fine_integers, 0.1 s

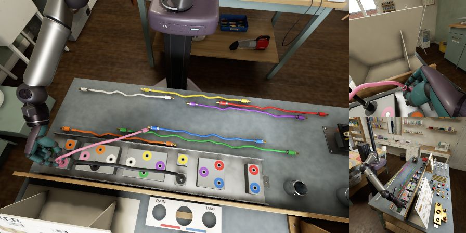R 706 -337 934, 38 61 -70, 84 -54 0, 2, tips 13 35 123, 16 58 125, 6 46 63, -10 43 55, -22 42 50. Base. Camera 747 74 1506, -41 -4 -91, -12 99 1
70602,-33722,93380,-22728,-12472,-9581,225,1278,3466,12338,1603,5829,12500,624,4553,6264,-979,4317,5512,-2187,4234,5025,0,0,0

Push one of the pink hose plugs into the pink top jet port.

70559,-33744,92979,-22725,-12462,-9574,0,2171,6867,10636,2279,2650,10714,620,4555,6278,-989,4326,5500,-2221,4257,5038,9,-5,-1
